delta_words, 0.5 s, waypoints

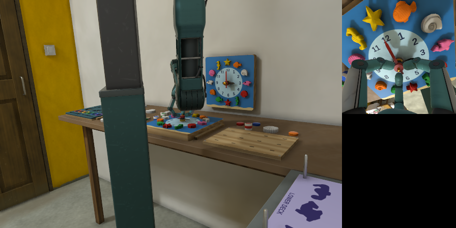R 39 270 1116, 0 100 0, -10 0 -99, 23, tips 0 -20 136, 17 10 137, -18 10 136. Base. Camera 325, -1 22 97, 100 6 0

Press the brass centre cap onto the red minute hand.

R up 12 cw 1 open 3t500498500i502501500m498501500 B500500500
